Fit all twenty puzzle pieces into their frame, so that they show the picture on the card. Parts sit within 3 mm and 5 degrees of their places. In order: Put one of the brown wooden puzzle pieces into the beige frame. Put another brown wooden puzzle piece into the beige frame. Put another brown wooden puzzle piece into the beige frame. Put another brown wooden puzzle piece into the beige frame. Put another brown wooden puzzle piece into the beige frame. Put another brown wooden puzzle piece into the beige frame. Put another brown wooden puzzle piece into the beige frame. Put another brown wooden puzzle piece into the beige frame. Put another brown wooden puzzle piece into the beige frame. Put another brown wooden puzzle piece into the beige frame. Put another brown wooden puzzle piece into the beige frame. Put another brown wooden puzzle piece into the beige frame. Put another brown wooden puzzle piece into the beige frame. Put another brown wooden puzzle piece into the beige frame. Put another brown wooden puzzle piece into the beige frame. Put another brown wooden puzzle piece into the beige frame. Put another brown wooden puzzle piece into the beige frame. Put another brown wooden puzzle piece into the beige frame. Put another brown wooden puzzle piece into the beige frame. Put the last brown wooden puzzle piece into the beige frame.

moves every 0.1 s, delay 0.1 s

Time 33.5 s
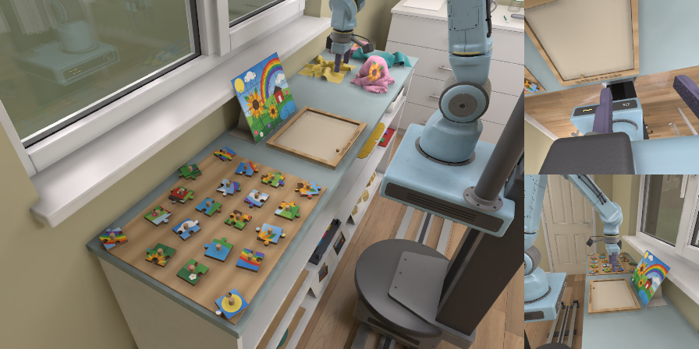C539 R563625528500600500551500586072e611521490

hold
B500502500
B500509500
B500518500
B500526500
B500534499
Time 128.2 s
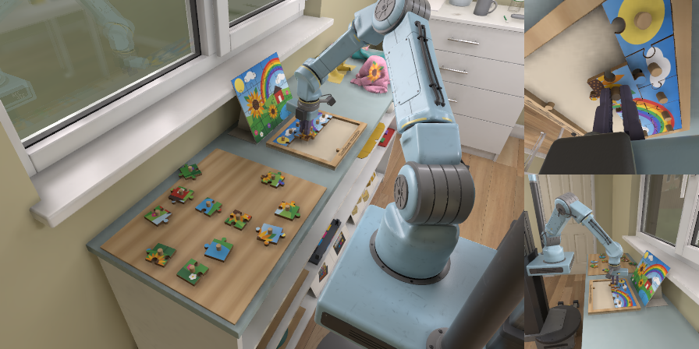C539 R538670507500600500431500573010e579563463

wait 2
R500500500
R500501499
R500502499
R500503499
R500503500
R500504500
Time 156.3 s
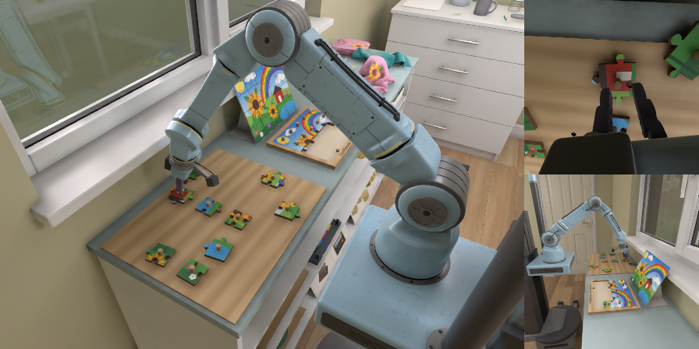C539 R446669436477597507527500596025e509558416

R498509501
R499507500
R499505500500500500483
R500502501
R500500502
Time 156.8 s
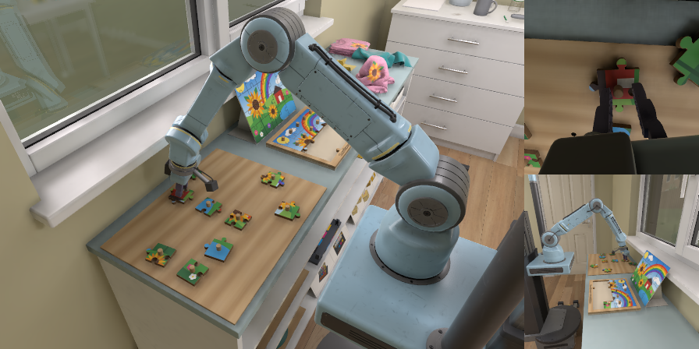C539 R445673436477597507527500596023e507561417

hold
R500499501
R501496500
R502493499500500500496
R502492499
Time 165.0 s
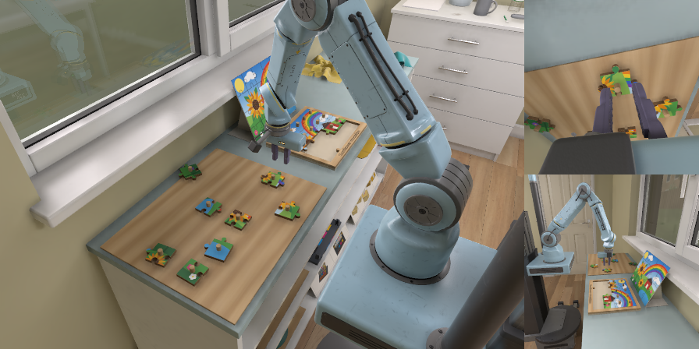C539 R511662459501600502586500449025e528542420

R492511490498500501500
R496511496
R499508500
R500505499
hold
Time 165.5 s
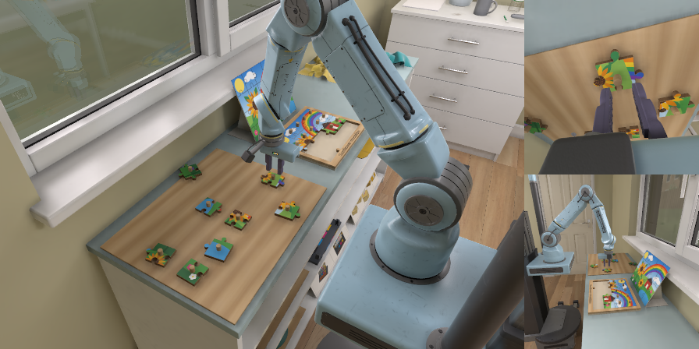C539 R508667455500600500586500449025e525544420

hold
R500500501
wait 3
R500502500
R500504500
R500506500
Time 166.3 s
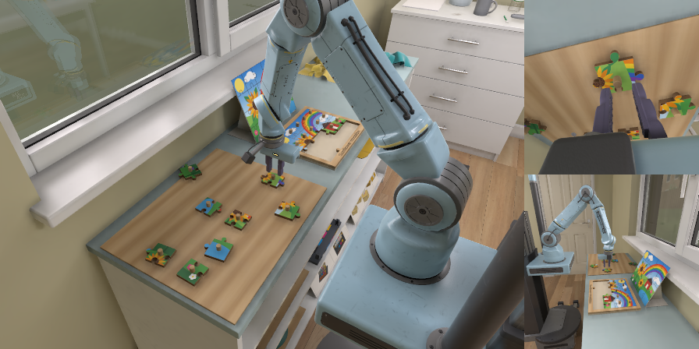C539 R508668455500600500586500449025e525545421

R500508500
R500510500
R500510500
R500507500
R500504500500500500483
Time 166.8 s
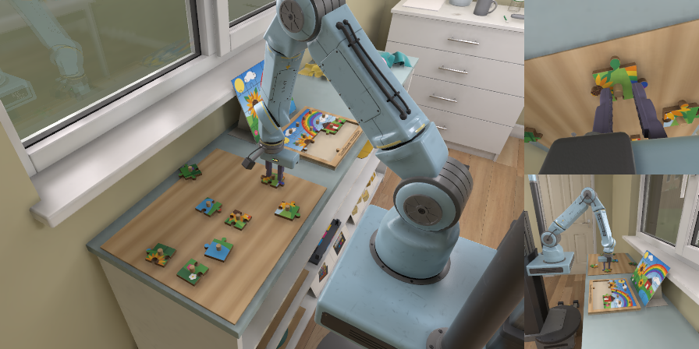C539 R508673456500600500586500449025e523548424

R501502500
R502501499
R501499499
R500498500
R500496500
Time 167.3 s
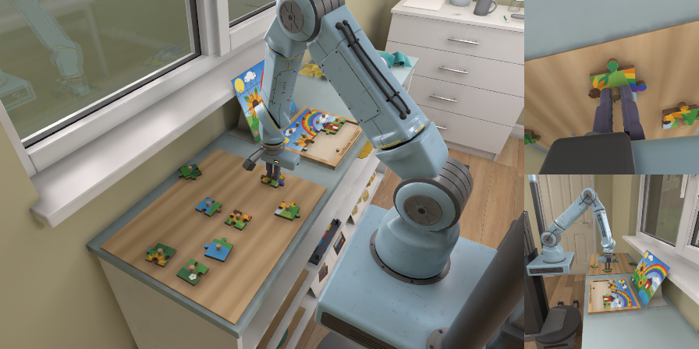C539 R509673455500600500586500449011e523548424

R500493500500500500496
R500492500
R500493500
R500496500
hold
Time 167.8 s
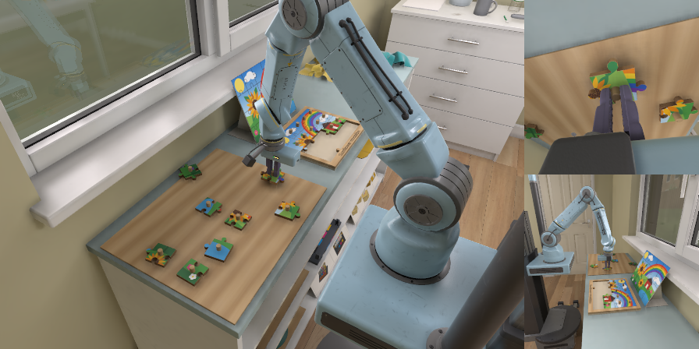C539 R509670455500600500586500449010e524546422

hold
R500496500
R501492501500498500500
R504487504500494500500
R506484507500490500500
R510485511500483500500
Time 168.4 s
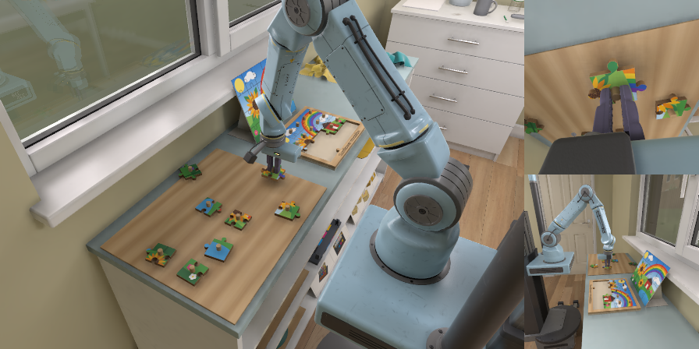C539 R509667456500600500588500453010e526544421

R512487515500476500500
R515493519500472500500
R517497520500469500500
R517499520500469500500
R516499520501469500500
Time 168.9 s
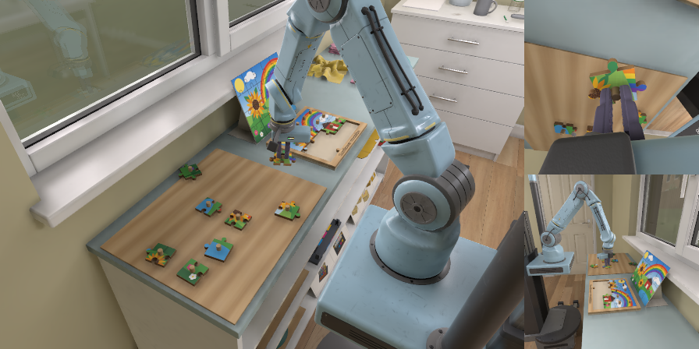C539 R517661464500600500600500497010e536541427

R516500519501469500500
R517501519500469500500
R517500520500469500500
R517500520500469500500
R517500520501469500500
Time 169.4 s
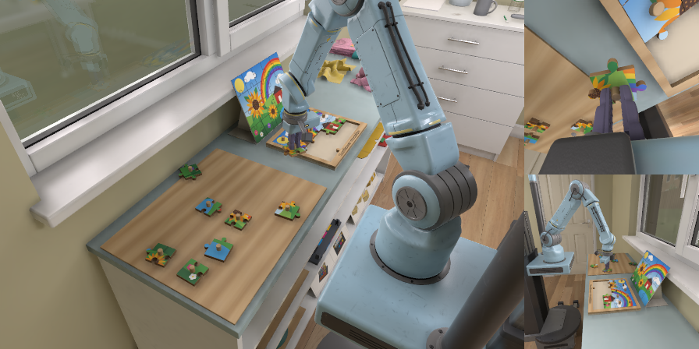C539 R526661475500600500584500554010e548542436

R517500520501468500500
R517500520500468499500
R517500520500469499500
R517500520500469500500
R517500520500469500500
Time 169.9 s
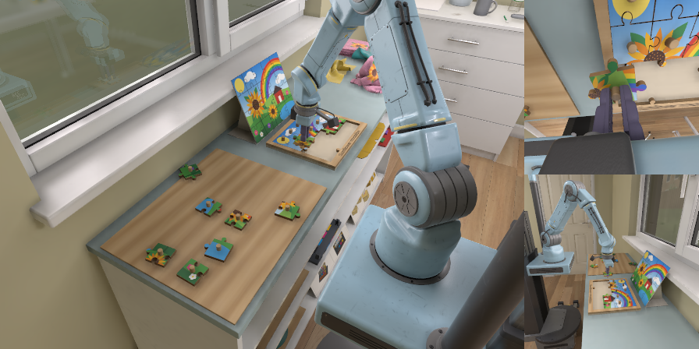C539 R535661486501600501538499592010e560544444

R516500520500469500500
R516500519500469501500
R517500520500468501500
R517500520501469500500
R517500520501469500500
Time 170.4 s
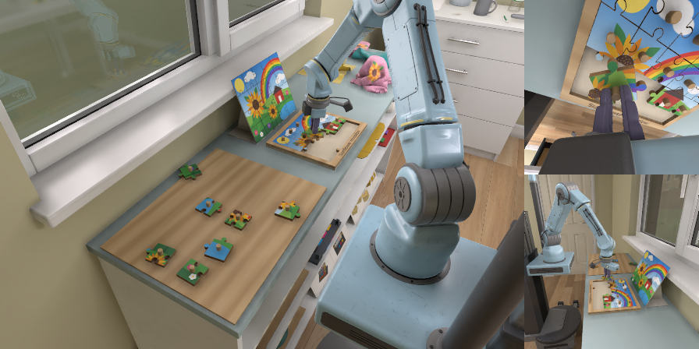C539 R544661497499600501479499598010e573548452

R517500520500469500500
R517500519500469500500
R515501518500471500500
R513503515500476500500
R510507512500481500500
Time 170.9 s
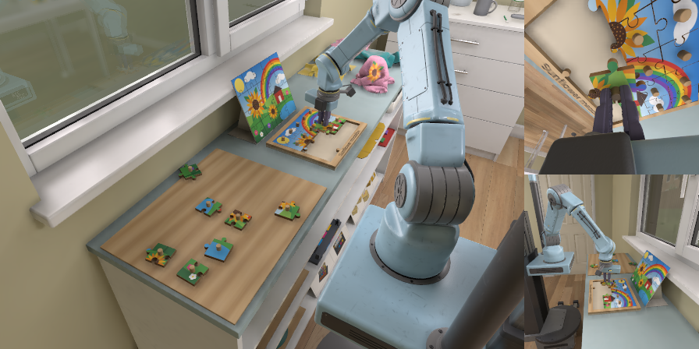C539 R553661508499600501429499570010e585554457

R506510507500488500500
R503512503500494500500
R501513501
R500513501
R499509500
